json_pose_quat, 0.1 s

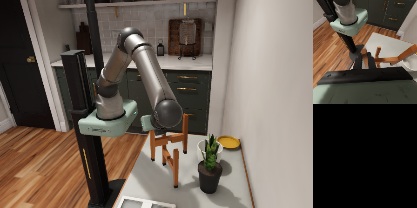R 357 -293 274, -40 68 -61, 86 50 0, 15. Base. Camera 537 -948 677, -22 88 -42, 97 22 -4
{"arm": {"position": [0.357, -0.293, 0.274], "rotation": [0.381, -0.449, -0.778, -0.217], "gripper": 0.015}, "base": [0.000, 0.000, 0.000]}

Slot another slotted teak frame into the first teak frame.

{"arm": {"position": [0.357, -0.293, 0.268], "rotation": [0.381, -0.449, -0.778, -0.218], "gripper": 0.001}}
